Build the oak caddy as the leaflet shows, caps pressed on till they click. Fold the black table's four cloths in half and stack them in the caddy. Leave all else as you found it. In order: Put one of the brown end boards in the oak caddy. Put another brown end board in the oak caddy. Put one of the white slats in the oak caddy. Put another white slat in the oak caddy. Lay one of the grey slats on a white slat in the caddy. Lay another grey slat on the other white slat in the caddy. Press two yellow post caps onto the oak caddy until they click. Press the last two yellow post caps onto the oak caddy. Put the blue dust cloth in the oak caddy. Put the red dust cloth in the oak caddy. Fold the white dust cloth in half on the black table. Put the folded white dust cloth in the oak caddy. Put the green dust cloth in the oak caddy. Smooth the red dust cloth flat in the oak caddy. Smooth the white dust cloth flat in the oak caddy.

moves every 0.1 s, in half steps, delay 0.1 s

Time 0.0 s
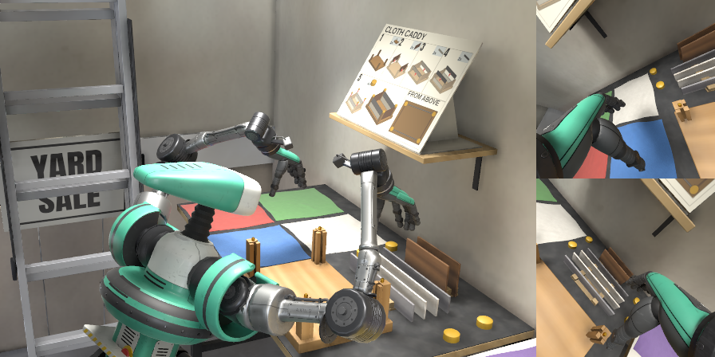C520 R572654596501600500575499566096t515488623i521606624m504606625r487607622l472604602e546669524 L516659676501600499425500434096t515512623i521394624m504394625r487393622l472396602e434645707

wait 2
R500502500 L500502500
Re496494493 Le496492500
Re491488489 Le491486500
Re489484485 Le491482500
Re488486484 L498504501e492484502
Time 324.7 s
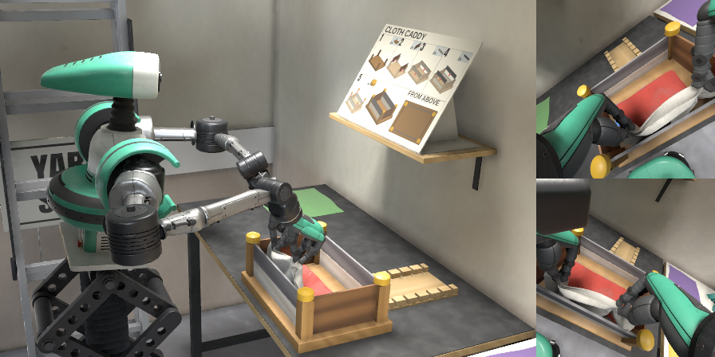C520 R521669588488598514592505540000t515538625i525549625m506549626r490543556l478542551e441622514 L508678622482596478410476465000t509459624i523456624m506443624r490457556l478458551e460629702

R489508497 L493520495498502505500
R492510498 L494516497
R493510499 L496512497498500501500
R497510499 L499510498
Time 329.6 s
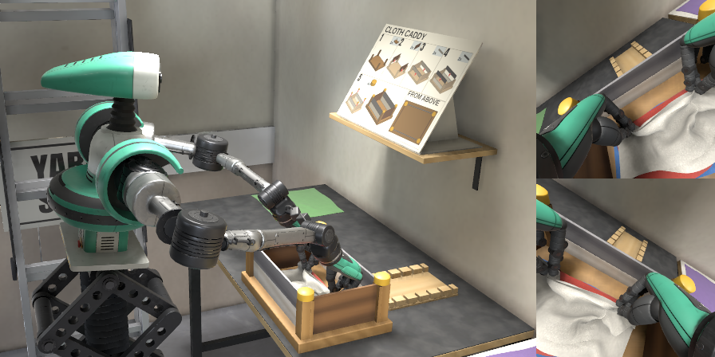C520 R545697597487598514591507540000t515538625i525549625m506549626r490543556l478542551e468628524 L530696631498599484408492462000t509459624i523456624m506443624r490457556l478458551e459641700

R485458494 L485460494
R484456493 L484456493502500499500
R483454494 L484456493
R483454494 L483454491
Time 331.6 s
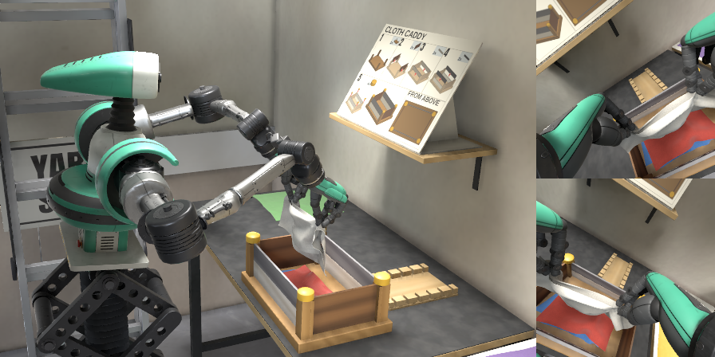C520 R534648597491598516592502540000t515538625i525549625m506549626r490543556l478542551e460623520 L519647631503599487408498461000t509459624i523456624m506443624r490457556l478458551e457606705

R489482543 L488484544
R487484551 L486486549
R486488553 L486488553
R487490555502502499500 L487490555e476490548
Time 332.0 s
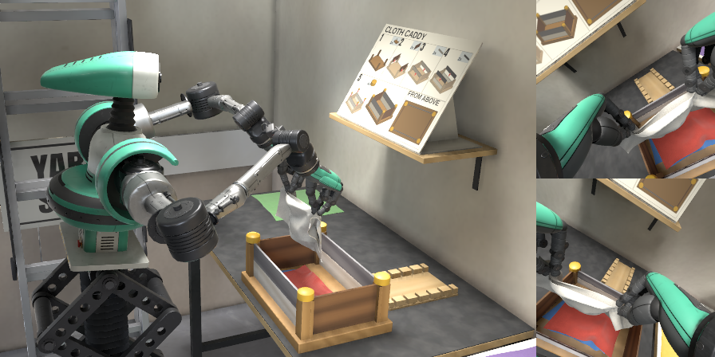C520 R532644606492598516592501540000t515538625i525549625m506549626r490543556l478542551e465623522 L516644640505599488408500461000t509459624i523456624m506443624r490457556l478458551e454605713

R488494552 L486492553e479496544
R487496551500500500500e535496522 L486494549e484512545
R489498550e533492523 L488500548e484516541
R488498548 L488500548
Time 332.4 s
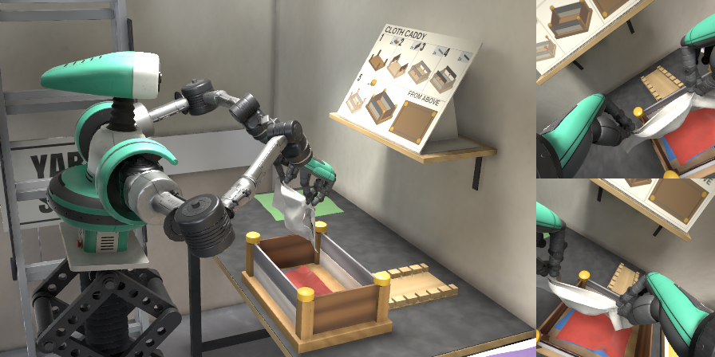C520 R529643618493598516592500539000t515538625i525549625m506549626r490543556l478542551e473623527 L513642651505599488408500461000t509459624i523456624m506443624r490457556l478458551e450605724

R488500548 L488500548
R488500548 L488498548
R488500548 L488500548
R488500548 L488500548
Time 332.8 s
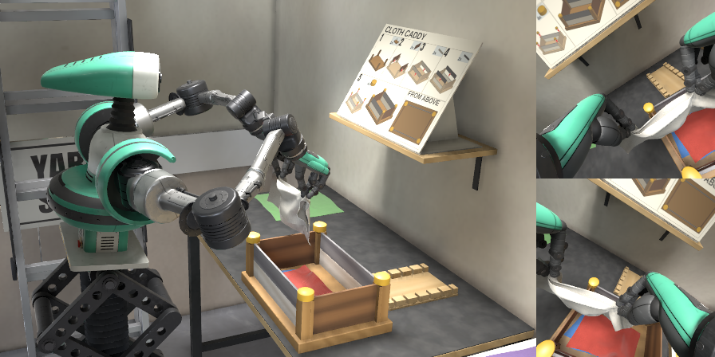C520 R526643628493598516592500539000t515538625i525549625m506549626r490543556l478542551e480621533 L511642662505599488408500461000t509459624i523456624m506443624r490457556l478458551e444607733

R489500550 L488500548
R489500550 L487500551
R489500550 L487500551
R487500551 L488500548
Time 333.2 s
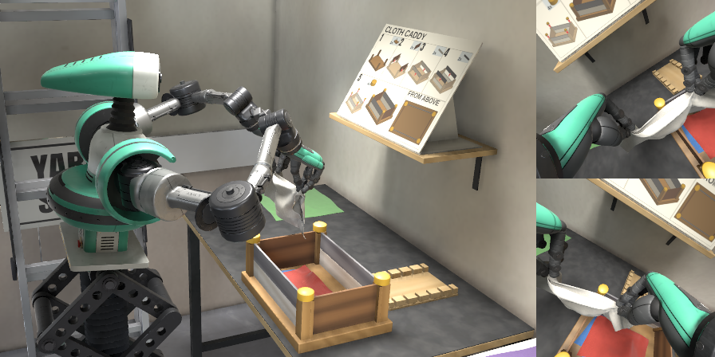C520 R524643639492598516592501539000t515538625i525549625m506549626r490543556l478542551e488621541 L508642673505599488408500461000t509459624i523456624m506443624r490457556l478458551e438609741

R488500548 L490500547e465500528
R490500547e524490539 L490500547
R490500547e522488540 L490500547
R490500547 L490500547
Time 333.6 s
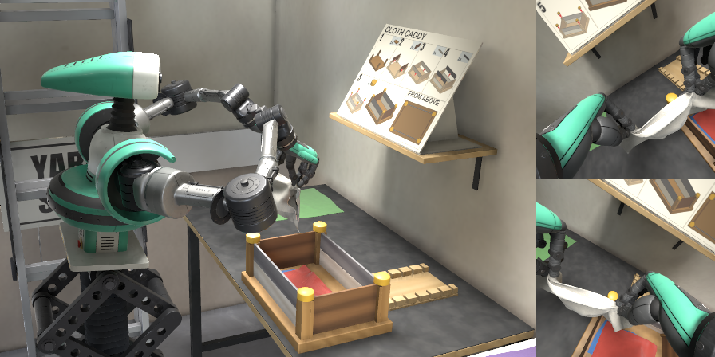C520 R521643650492598516592501539000t515538625i525549625m506549626r490543556l478542551e494619550 L506642683505599488408500461000t509459624i523456624m506443624r490457556l478458551e430610748

R491500546 L490500547
R490500544499500498500 L490500544
R492502543 L491500542
R494504542 L494502542
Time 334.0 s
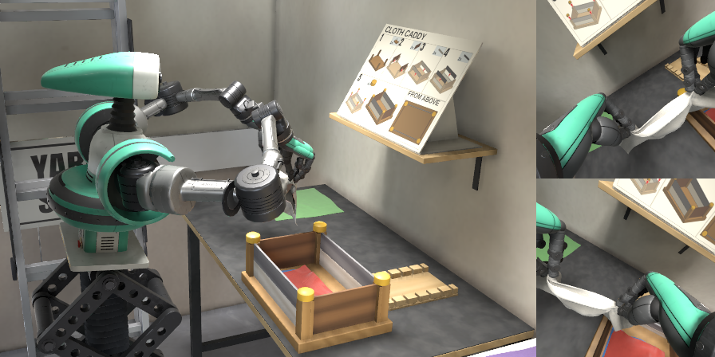C520 R519643660493598516592501539000t515538625i525549625m506549626r490543556l478542551e498618559 L504642694505599488408500461000t509459624i523456624m506443624r490457556l478458551e422613753

R494508542 L495508544
R493514545 L493516545
R496524546 L494524547
R497530543 L495530544
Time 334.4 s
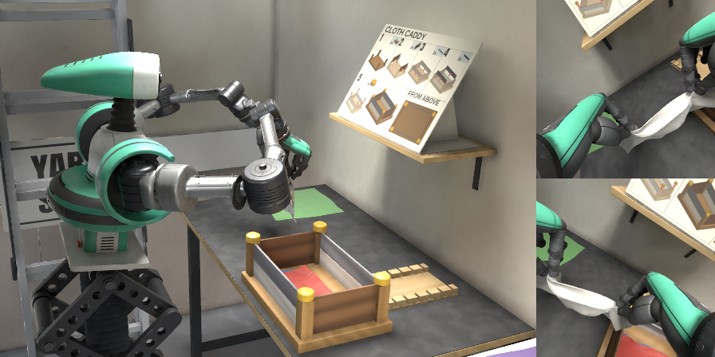C520 R517645669493598516592501539000t515538625i525549625m506549626r490543556l478542551e501617568 L502644703505599488408500461000t509459624i523456624m506443624r490457556l478458551e415616757

R496534539 L496536539
R497538531 L497538531
R499540519 L498538522e481510506
R500540512 L500538512e487510505
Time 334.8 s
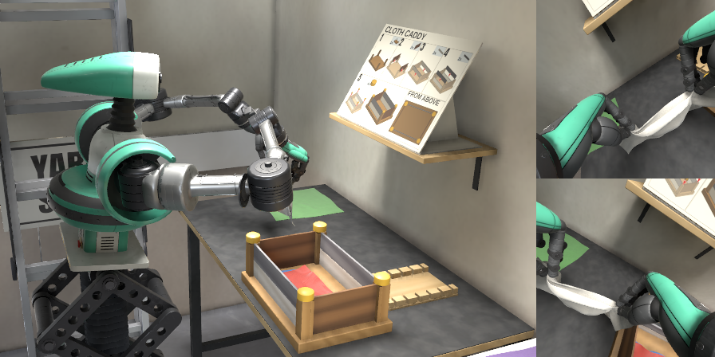C520 R517653678493598516592501539000t515538625i525549625m506549626r490543556l478542551e503620576 L501652712505599488408500461000t509459624i523456624m506443624r490457556l478458551e409620759

R498542505 L498542505e494510501
R497544504 L497546504
R497540504 L497540504
R497538504 L496536505
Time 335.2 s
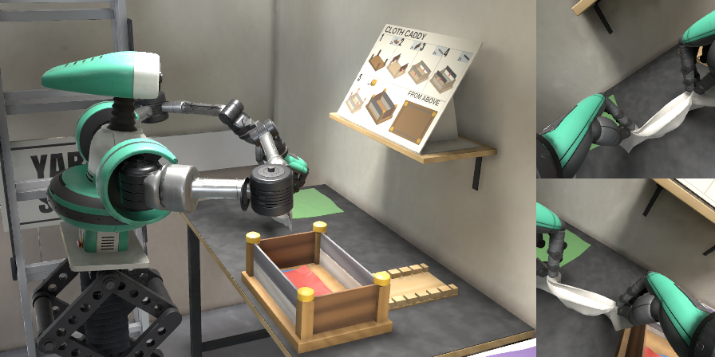C520 R517662680493598516592501539000t515538625i525549625m506549626r490543556l478542551e503623577 L502661713505599488408500461000t509459624i523456624m506443624r490457556l478458551e407622760

R499524503 L497524504
R497514502 L497516504
hold
hold
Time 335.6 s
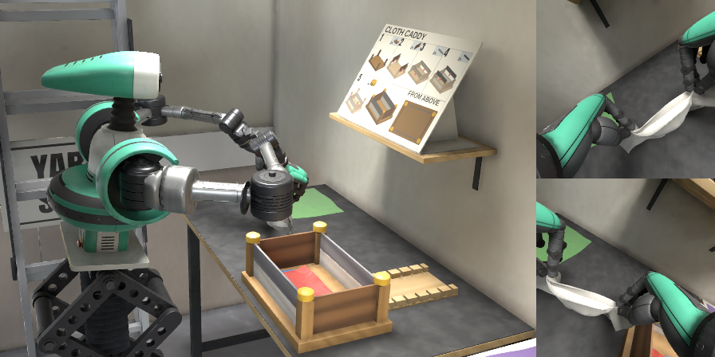C520 R517668680492598516592501539000t515538625i525549625m506549626r490543556l478542551e503626577 L502667714505599488408500461000t509459624i523456624m506443624r490457556l478458551e406624760

R497498499
R497498499
hold
hold
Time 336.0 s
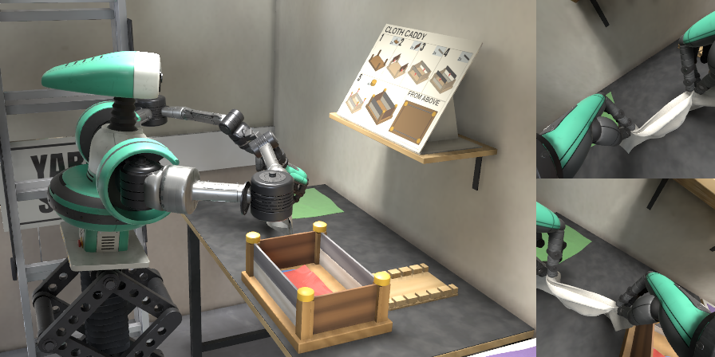C520 R517669680492598516592501539000t515538625i525549625m506549626r490543556l478542551e503626577 L502668714505599488408500461000t509459624i523456624m506443624r490457556l478458551e406625760

hold
hold
R493496499
hold
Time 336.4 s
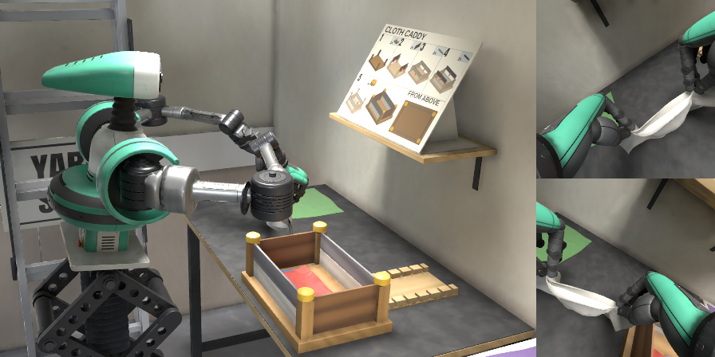C520 R517669680492598516592501539000t515538625i525549625m506549626r490543556l478542551e503626577 L502668714505599488408500461000t509459624i523456624m506443624r490457556l478458551e406625760

hold
hold
hold
hold
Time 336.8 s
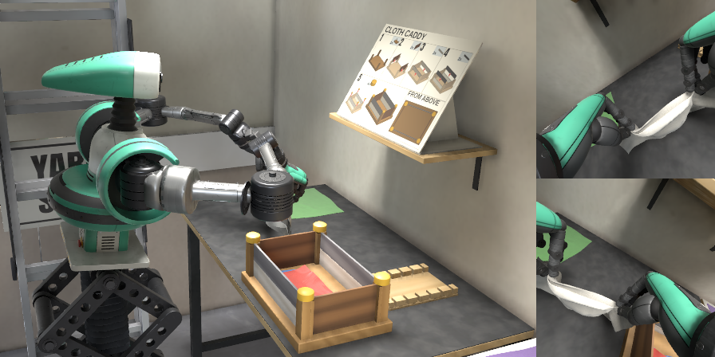C520 R517669680492598516592501539000t515538625i525549625m506549626r490543556l478542551e503626577 L502668714505599488408500461000t509459624i523456624m506443624r490457556l478458551e406625760

hold
hold
hold
hold
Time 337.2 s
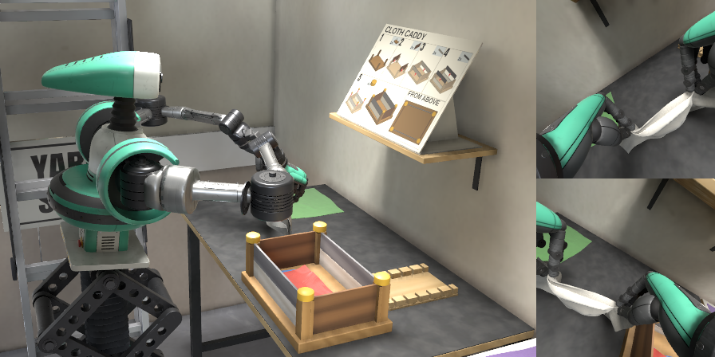C520 R517669680492598516592501539000t515538625i525549625m506549626r490543556l478542551e503626577 L502668714505599488408500461000t509459624i523456624m506443624r490457556l478458551e406625760

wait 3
R497502499 L498502501
R501506497 L500506500
R505512497502500499500 L504512500
R510518497 L508518498
R513522499 L512522498
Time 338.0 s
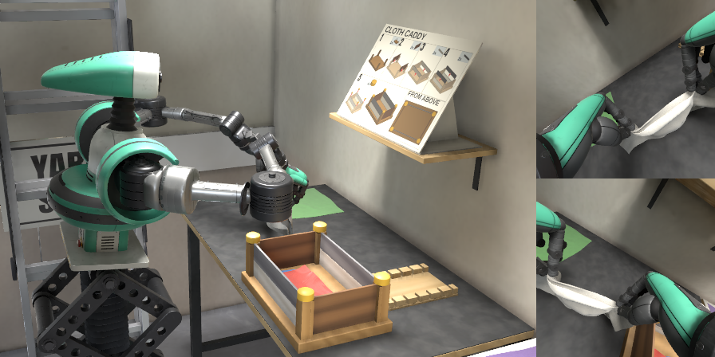C520 R517670680493598517592500539000t515538625i525549625m506549626r490543556l478542551e503627576 L502670714505599488408500461000t509459624i523456624m506443624r490457556l478458551e407625760

R516524500502500499500 L516524500
R517526502 L515526503
R518524504 L516524505
R515522506 L515522506
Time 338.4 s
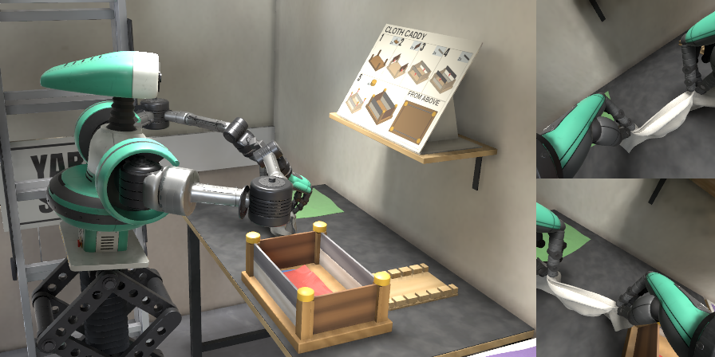C520 R521676680493598517592500539000t515538625i525549625m506549626r490543556l478542551e503630576 L506675714505599488408500461000t509459624i523456624m506443624r490457556l478458551e409627759

R515522506 L515522506
R517522506 L517520509
R518520508 L518520508
R519520510 L518522508
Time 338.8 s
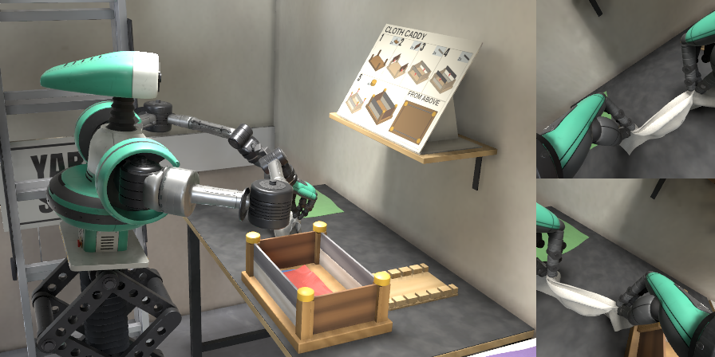C520 R524681682493598518592500539000t515538625i525549625m506549626r490543556l478542551e503632577 L509680716505599488408500461000t509459624i523456624m506443624r490457556l478458551e412629758

R518520511 L519520510e511502496
R518520511 L518520513e511500496
R519518510 L518518511
R519518510 L518518511
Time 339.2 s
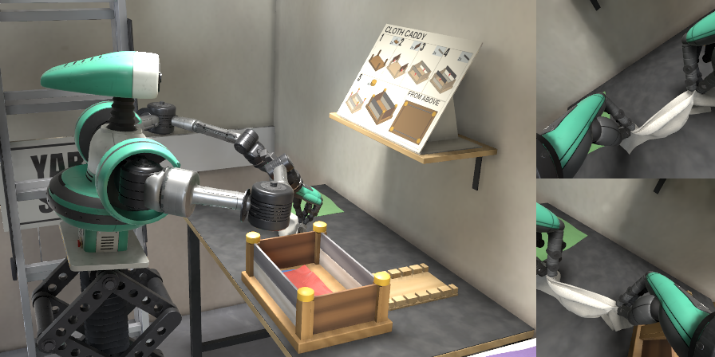C520 R529685684493598518592500539000t515538625i525549625m506549626r490543556l478542551e503634580 L514684718505599488408500461000t509459624i523456624m506443624r490457556l478458551e414630757

R520518512 L520518512
R520518512 L518518513
R518516513 L518518513
R518516513 L519516514
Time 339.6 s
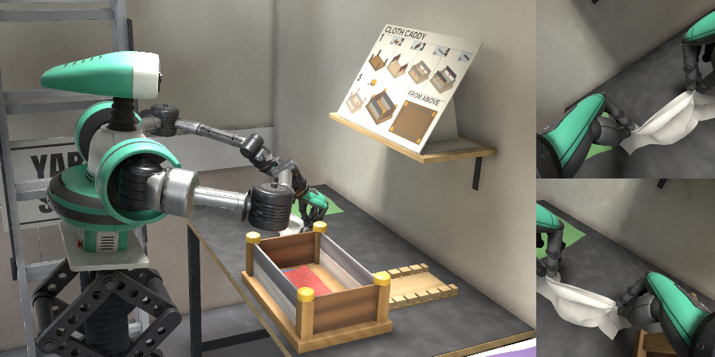C520 R533689687493598518592500539000t515538625i525549625m506549626r490543556l478542551e503636583 L518689721505599488408500461000t509459624i523456624m506443624r490457556l478458551e417632756

R519516514 L519516514
R521516513 L519516514
R521516513 L519516514502500499500
R521516513 L521516513
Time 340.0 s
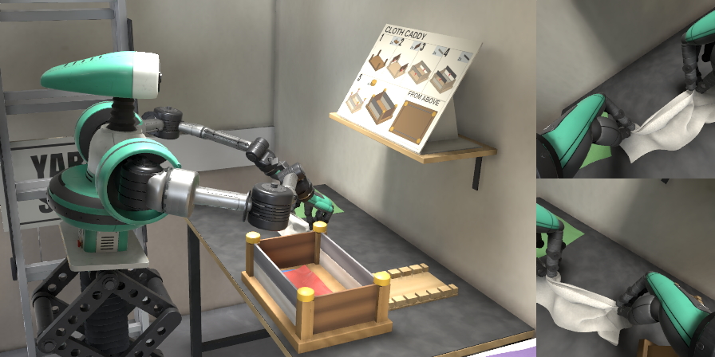C520 R538693690493598518592500539000t515538625i525549625m506549626r490543556l478542551e503637587 L522692724505599488408500461000t509459624i523456624m506443624r490457556l478458551e419634755

R520514512 L520514512
R522514511 L520514512
R522514511 L522514511
R522514511 L523514512
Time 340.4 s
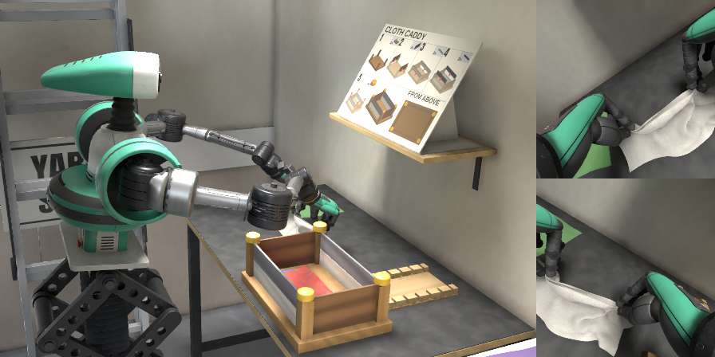C520 R542697693493598518592500539000t515538625i525549625m506549626r490543556l478542551e503639591 L527696727505599488408500461000t509459624i523456624m506443624r490457556l478458551e422636753

R523514512 L523514512
R523512512 L522514511e519500489
R524512510 L523512512
R524512510 L525510511
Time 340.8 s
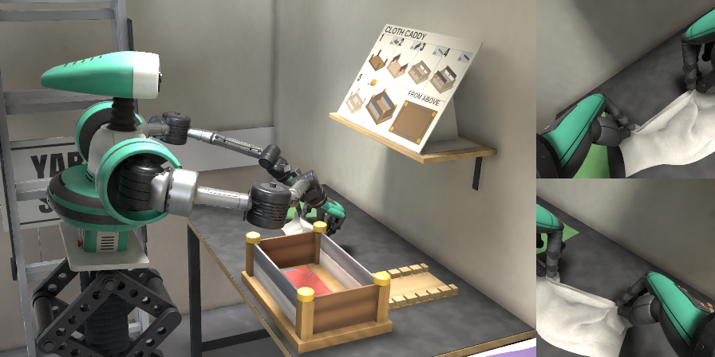C520 R547700695493598518592500539000t515538625i525549625m506549626r490543556l478542551e502640596 L532700729505599488408500461000t509459624i523456624m506443624r490457556l478458551e426637751

R524512510 L522512511
R523512512 L522512511
R524512510 L525512511
R524510510 L525512511
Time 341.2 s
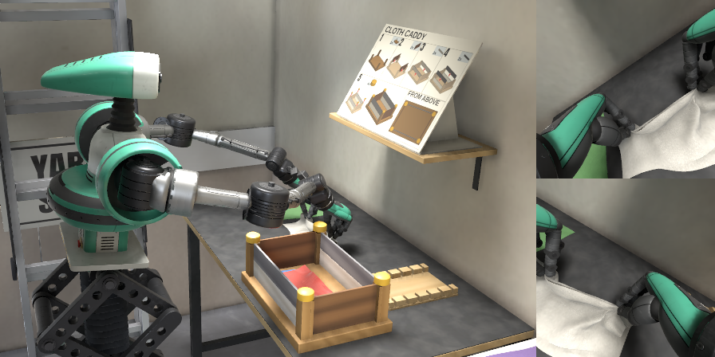C520 R553703698493598518592500539000t515538625i525549625m506549626r490543556l478542551e501642601 L537702732505599488408500461000t509459624i523456624m506443624r490457556l478458551e430638748

R524510510 L524510510
R526510510 L525510511
R525510511 L525510511
R521508509 L521508509
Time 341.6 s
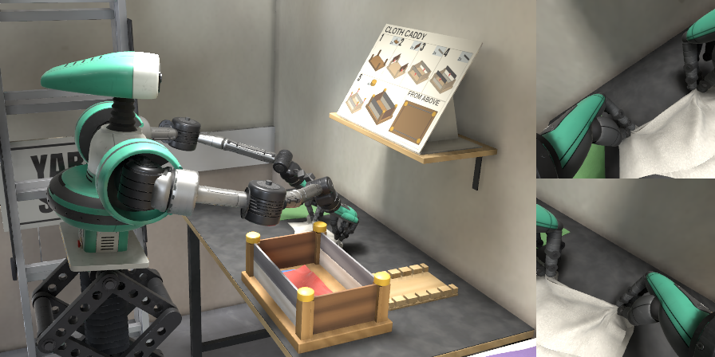C520 R558706700493598518592500539000t515538625i525549625m506549626r490543556l478542551e499643607 L543705734505599488408500461000t509459624i523456624m506443624r490457556l478458551e435640744

R517506506 L517506506
R512504505 L512504505
R508502502 L508502502
L504500503
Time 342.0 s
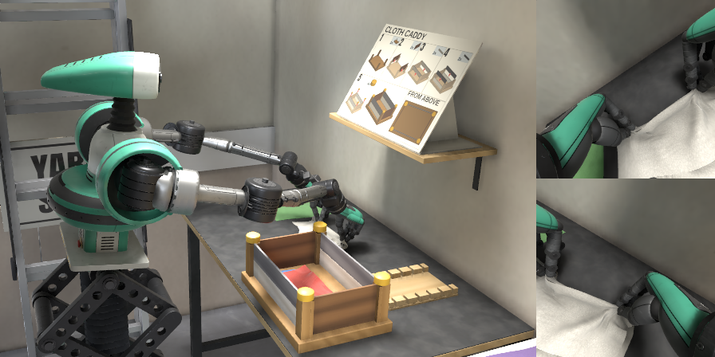C520 R562707702493598518592500539000t515538625i525549625m506549626r490543556l478542551e497644613 L547707736505599488408500461000t509459624i523456624m506443624r490457556l478458551e439641740

hold
R500500500
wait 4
R502500499
hold
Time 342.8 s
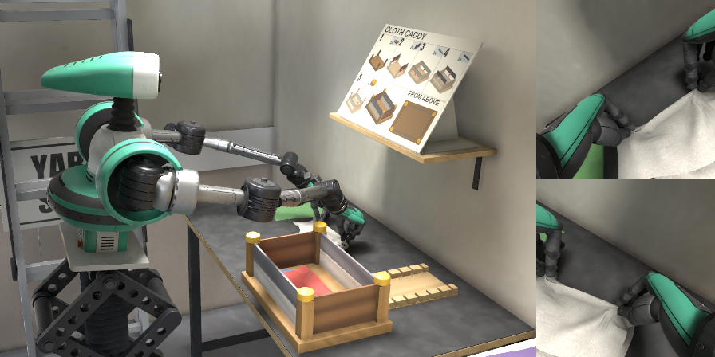C520 R563708702493598518592499539000t515538625i525549625m506549626r490543556l478542551e497644614 L547707736506599488408500461000t509459624i523456624m506443624r490457556l478458551e439641740

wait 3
Rt505538480i494484492m498483489r500500501l500499501 Lt507483494i498503499m500506498r500500501l500500501
Rt502517492i499501500m500499496r500498503l501498504 Lt506498498i502490502m500497500r500500503l501502502
Rt500491499i500518501m500518500r500498506l501498506 Lt506516501i502477503m500486501r500504506l501503504
Rt500480500i501523500m500522500r500498509 Lt506522501i502473502m500484501r500503508l501502508
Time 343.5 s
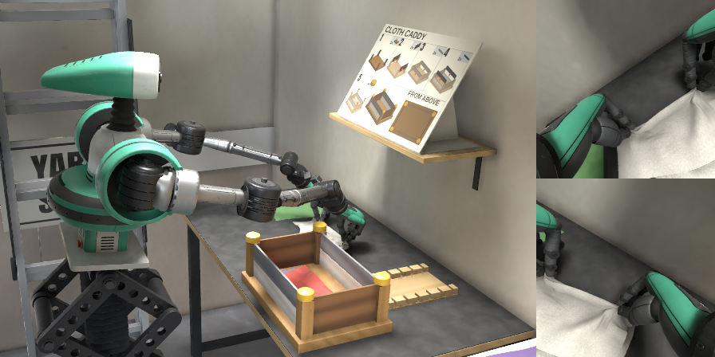C520 R563708702493598518592499539000t515540624i524552626m506551625r490541558l478540553e497644614 L547707736506599488408500461000t510459623i524452625m506441625r490457558l479459552e439641740

Rt499475501i500523499m500523500 Lt503522501i500481499m500486501l500501506
Rt500485501i499512499m500512500l500500502 Lt500511500i499488499m500494500r500500504
Rt500496500 Li499495499l500500502
R500500500i499499500l500500502 Ll500500501
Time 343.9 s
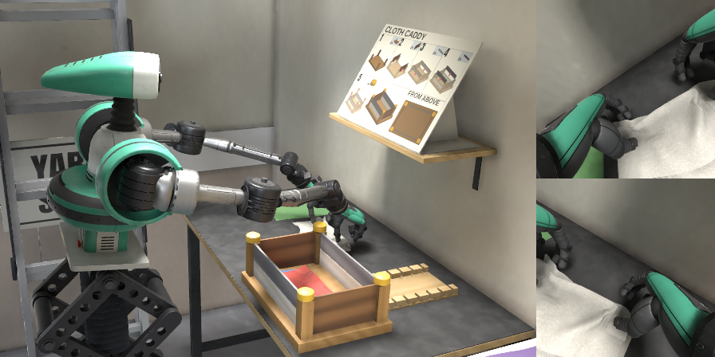C520 R563708702493598518592499539042t515518625i524575625m506575625r490540566l478540557e497644614 L547707736506599488408500461039t515481625i524427626m506425626r490460565l479461559e439641740

Ri500499500
hold
R500498500m500499500l501499501
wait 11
R500492500 L500492500
R500482500 L500482500
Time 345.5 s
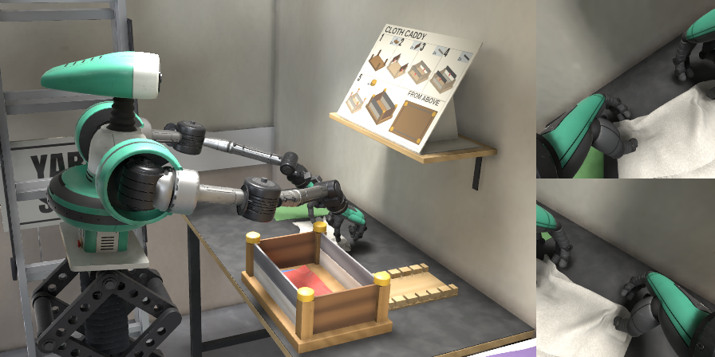C520 R563708702493598518592499539040t515519625i524574625m506574626r490540566l479539560e496644614 L547707736505599488408500461041t515481625i524426625m506426625r490460566l478461560e439641740

R499472498 L498470501
R498464497498500501500 L498464501
R499460498 L499460503
R496460500497500499500 L498460501e499476507
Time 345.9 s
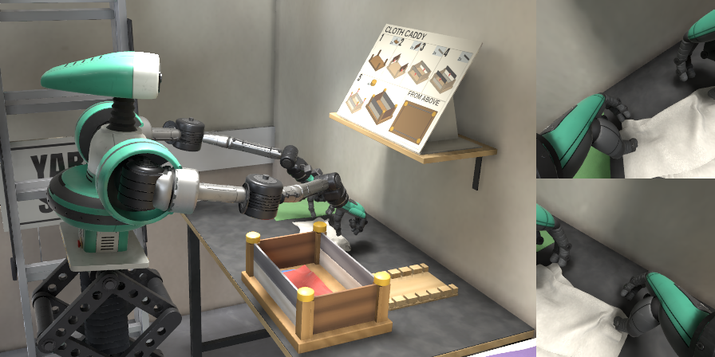C520 R563701702493598517592500539040t515519625i524574625m506574626r490540566l479539560e498641613 L547700736506599488408501461041t515481625i524426625m506426625r490460566l478461560e438639741

R492462498 L497462502
R489464497497500499500 L492464502501500502500
R479468496496500500500 L480466502
R469468494495500498500 L469468499
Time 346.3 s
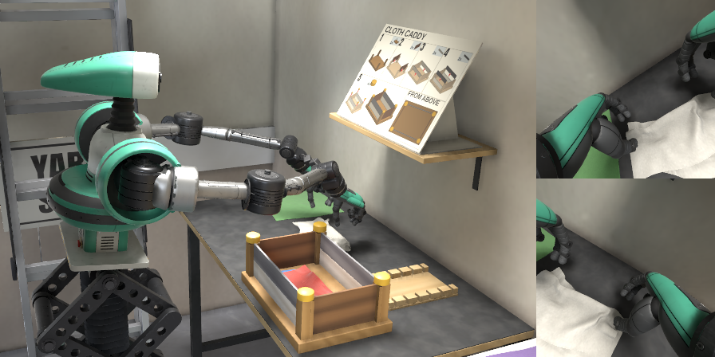C520 R561693701494599515592500539040t515519625i524574625m506574626r490540566l479539560e499637610 L546692737505599489408500461041t515481625i524426625m506426625r490460566l478461560e437635743

R461476492 L462476498
R458484494497500499500 L459486496
R459494493497500499500 L459494496
R459498493497500499500 L460498495
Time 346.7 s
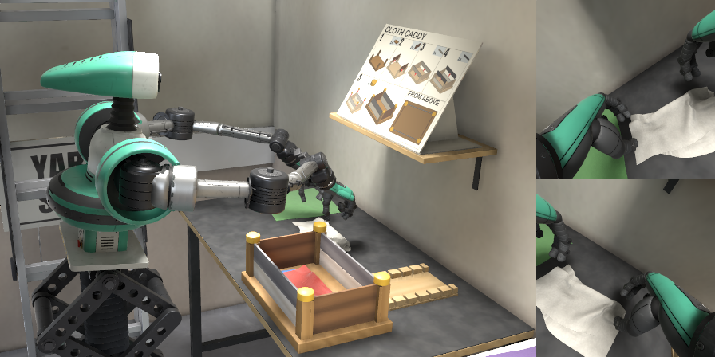C520 R553689700495599513592500539040t515519625i524574625m506574626r490540566l479539560e502634604 L538688736505599489408501461041t515481625i524426625m506426625r490460566l478461560e430632749

R466500492 L463500495
R469500494498500501500 L469500497
R479500496 L477500497
R487498498 L486500496
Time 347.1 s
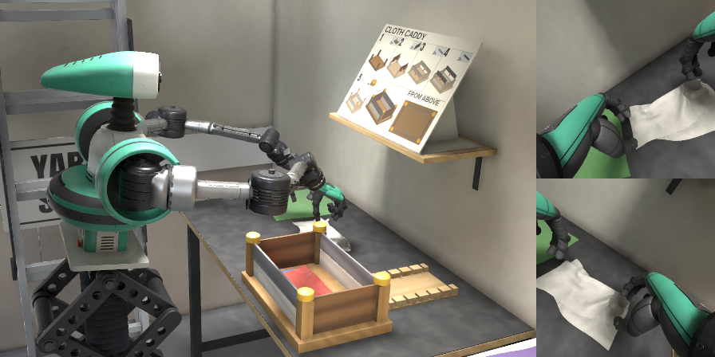C520 R545689698495599511592500539040t515519625i524574625m506574626r490540566l479539560e503634600 L530688735505599489408500461041t515481625i524426625m506426625r490460566l478461560e423632753

R495498498 L494500497
R497500499
hold
hold
L501504502t500502500i500498500m500498500e500494500
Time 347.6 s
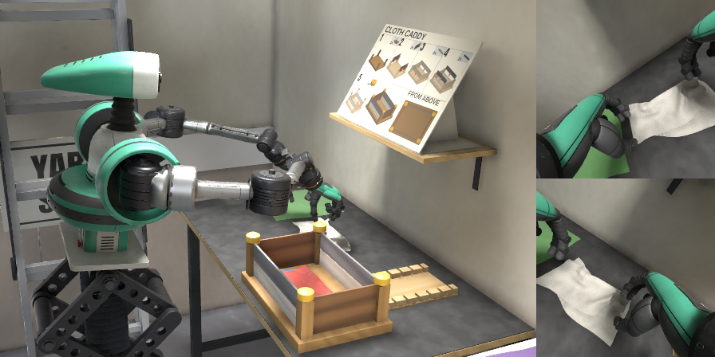C520 R544689698495599511592500539040t515519625i524574625m506574626r490540566l479539560e503633599 L529688735505599489408500461041t515481625i524426625m506426625r490460566l478461560e422632754

L501512502t500503500i500496500m500496500
L504520503
L504528503
L504534503503500501500
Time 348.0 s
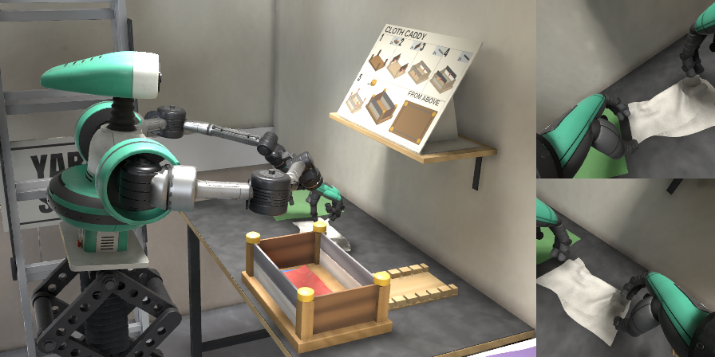C520 R544689698495599511592500539040t515519625i524574625m506574626r490540566l479539560e503633599 L530691736505599489408500461047t515484625i524422625m506422625r490460566l478461560e422632754

L505536504
L505536504
L503536505
L505536504
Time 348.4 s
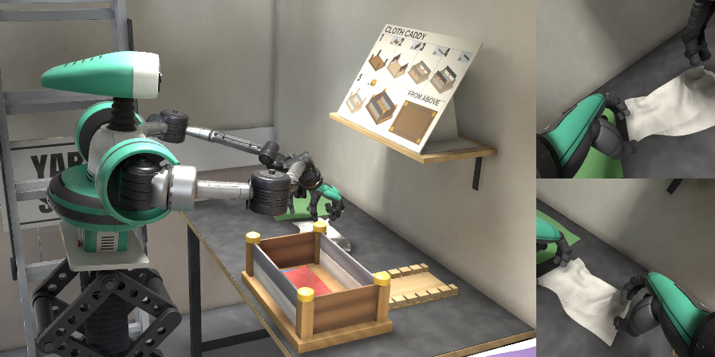C520 R544689698495599511592500539040t515519625i524574625m506574626r490540566l479539560e503633599 L531699737504599490408500461047t515484625i524422625m506422625r490460566l478461560e424636752

L505538504502500499500
L504532503
L502526503
L501516502
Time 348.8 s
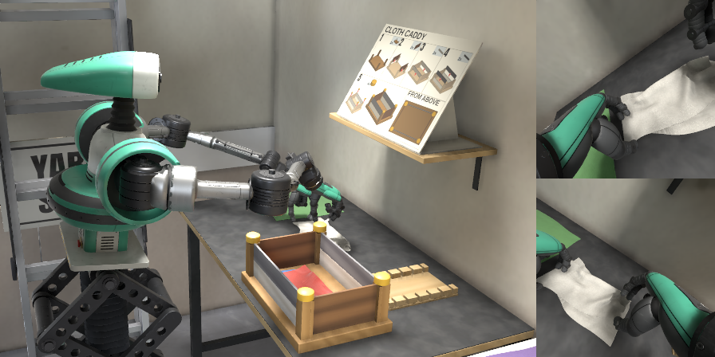C520 R544689698495599511592500539040t515519625i524574625m506574626r490540566l479539560e503633599 L532707737505599490408500461047t515484625i524422625m506422625r490460566l478461560e425639751

L501510502e505498497
hold
L500500500
hold
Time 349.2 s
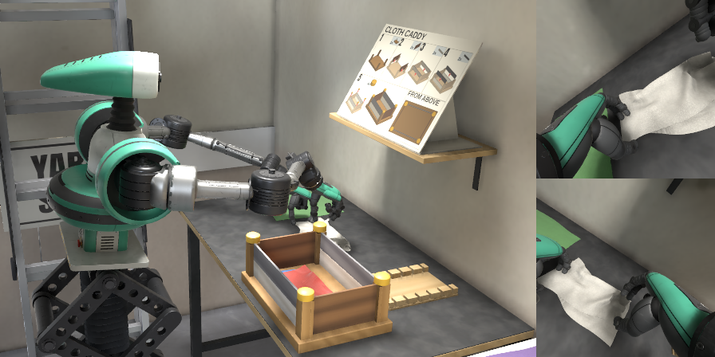C520 R544689698495599511592500539040t515519625i524574625m506574626r490540566l479539560e503633599 L532709738505599491408501461047t515484625i524422625m506422625r490460566l478461560e426640750

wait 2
L500502500
L500504500
L499506498
L499506498
